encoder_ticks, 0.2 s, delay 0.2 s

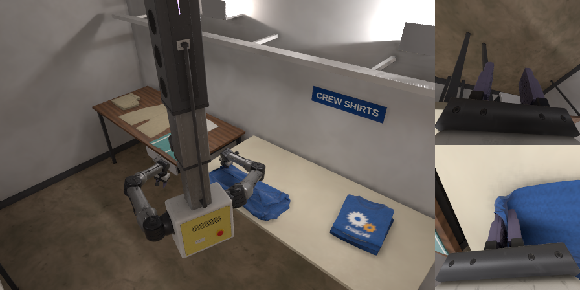R joints 65 52 -69 71 59 -65 -87, 666 -467 25, 42 -13 -90, -87 -33 -36, 6. L joints 92 8 -108 64 86 -77 11, 657 51 66, 18 16 -97, 70 67 24, 44. Torso joints 253. Base. Camera -1125 346 1529, 77 -32 -55, -43 -90 -7
2782,2638,1267,2860,2722,1308,1061,6,3094,2144,817,2774,3023,1173,2175,44,253,0,0,2048

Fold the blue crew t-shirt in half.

2800,2565,1265,2807,2716,1308,1033,5,3094,2145,817,2775,3023,1173,2175,44,253,0,0,2011
